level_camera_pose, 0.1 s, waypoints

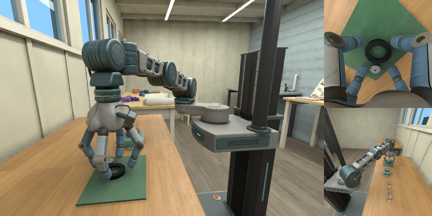R -128 213 354, 0 100 0, -100 0 3, 71, tips 0 -45 157, 45 0 157, 0 45 157, -45 0 157. Base. Camera 250, 0 20 98, 100 1 0
R468553338500600500400500503071t500500500i500500500m500500500r500500500 B500500500

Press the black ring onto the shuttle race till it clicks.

R468557338500600500400500503064t500506500i494500500m500494500r505500500
